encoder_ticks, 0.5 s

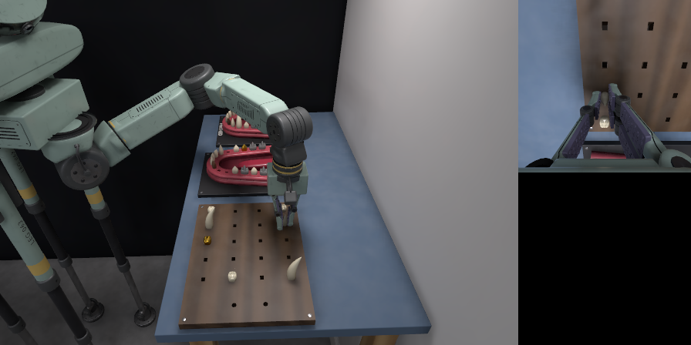R joints -45 109 85 95 71 94 29, 741 -40 19, 0 0 -100, -99 -17 0, 12. Torso joints 570. Camera 770 -622 584, -12 80 -59, 99 14 -1
1532,3287,3012,3126,2852,3113,2382,12,570

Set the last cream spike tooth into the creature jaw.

1535,3312,2987,3100,2827,3144,2390,0,571
